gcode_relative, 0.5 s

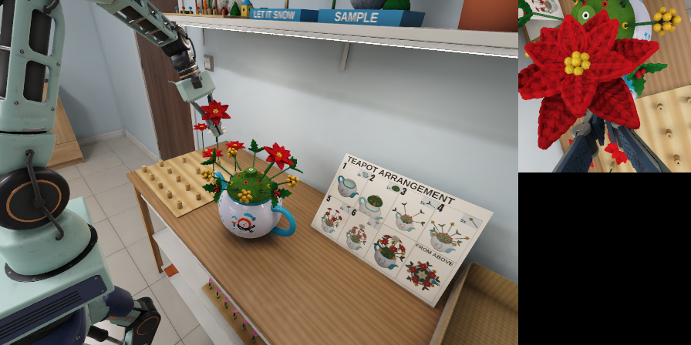R 511 176 340, 27 -27 -92, -96 -2 -27, 2. Base. Camera 136 -513 666, 54 65 -53, 78 -62 4

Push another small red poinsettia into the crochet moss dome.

G91 G1 X-28.7 Y-133.3 Z-5.9 A-2.2 B0.7 C-22.6 S0.0
